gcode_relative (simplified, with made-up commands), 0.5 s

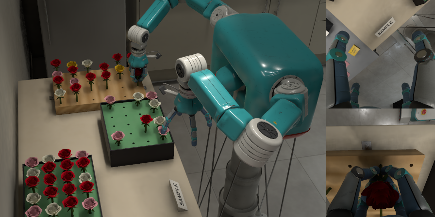R 344 -444 39, 0 0 -100, 74 67 0, 14, tips 0 -11 123, 9 0 124, 0 16 123, -12 0 124. L 349 227 305, 0 0 -100, 0 -100 0, 126, tips 0 73 123, 73 0 123, 0 -73 123, -73 0 123. Base. Camera 752 1315 1259, -23 -76 -61, -96 26 3

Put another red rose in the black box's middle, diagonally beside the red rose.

T1 G91 G1 X-0.6 Y-0.5 Z6.9 A0.0 B0.0 C0.0 S0.0
T1 M100 (thumb) 0.0 5.4 0.3
T1 M100 (index) -1.5 0.0 0.0
T1 M100 (middle) 0.0 -6.7 0.3
T1 M100 (ring) 0.2 0.0 0.4
